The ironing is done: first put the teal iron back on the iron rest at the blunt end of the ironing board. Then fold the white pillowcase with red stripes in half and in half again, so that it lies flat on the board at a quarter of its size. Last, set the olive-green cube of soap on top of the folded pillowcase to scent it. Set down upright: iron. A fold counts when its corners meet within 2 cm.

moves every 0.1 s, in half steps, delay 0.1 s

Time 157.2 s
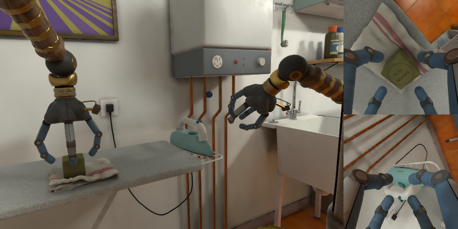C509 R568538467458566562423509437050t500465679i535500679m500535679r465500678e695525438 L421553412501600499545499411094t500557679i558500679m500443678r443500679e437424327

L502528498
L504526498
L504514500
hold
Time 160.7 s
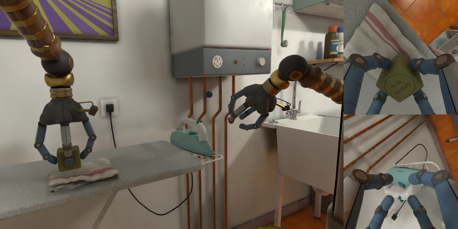C509 R568538467458566562423509437050t500465679i535500679m500535679r465500678e695525439 L420552408500600500545500411057t500537678i539500678m500461678r463500678e438424323

L496508477e503502490
L501514490e500510500
L502516500
L500512504
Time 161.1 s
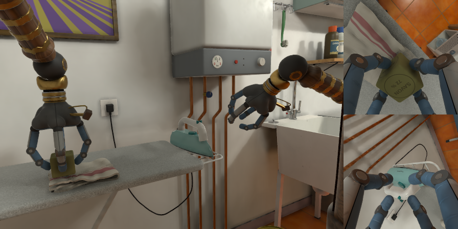C509 R568538467458566562423509437050t500465679i535500679m500535679r465500678e696524439 L418555403501600500545499411057t500537678i539500678m500461678r463500678e439424320

L501512506
L501510508m501515495r513501495
L503508506
L504506502
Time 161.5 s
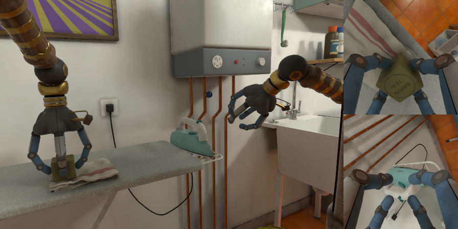C509 R568538467458566562423509437050t500465679i535500679m500535679r465500678e696525438 L418558404500600500545499411057t500537678i539500678m500461678r463500678e438427322

L502504500
hold
hold
hold
Lt500494498i492500497m501508498r507501498
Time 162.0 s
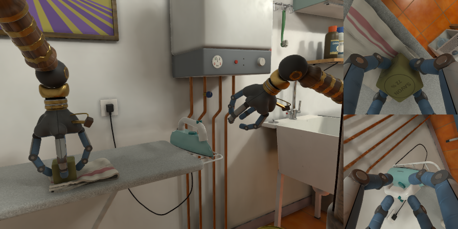C509 R568538467458566562423509437050t500465679i535500679m500535679r465500678e696524439 L418560405500600499545499411057t500537678i539500678m500461678r463500678e438428323

Lt500500499i499500500m500501500r501500500
Lt500501500i501500500m500499500r499500500
Lt500501500i502500500m500499500r499500500
Lt500502500i502500500m500498500r498500500
Lt500503500i502500500m500497500r497500500
Lt500510500i508500500m500491500r491500500
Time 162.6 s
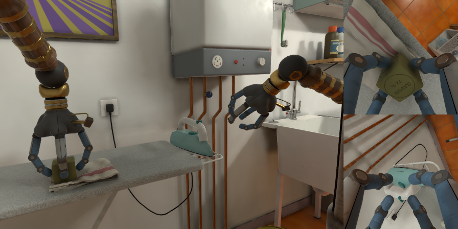C509 R568538467458566562423509437050t500465679i535500679m500535679r465500678e696525438 L418560405500600500545499411061t500539679i541500678m500458678r460500679e438428323

Lt500515500i514500500m500486500r486500500
Lt500514500i514500500m500486500r486500500
Li509500500m500492500r490500500
hold
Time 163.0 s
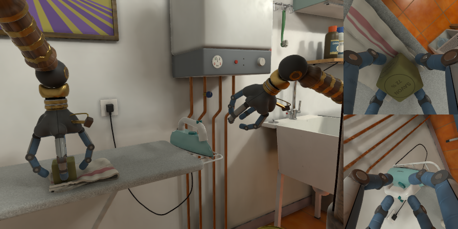C509 R568538467458566562423509437050t500465679i535500679m500535679r465500678e696525438 L418560405500600500545499411088t500554679i553500679m500446679r448500679e438428323

hold
hold
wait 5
L502490498
L502476498
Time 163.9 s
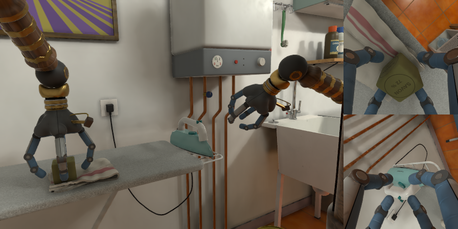C509 R568538467458566562423509437050t500465679i535500679m500535679r465500678e696525438 L418560405500600500545499411094t500557679i557500679m500443679r443500679e438428323

L502458500
Re496502498 L504442500e503460494
L502434498500502500500e503450494
L501432494
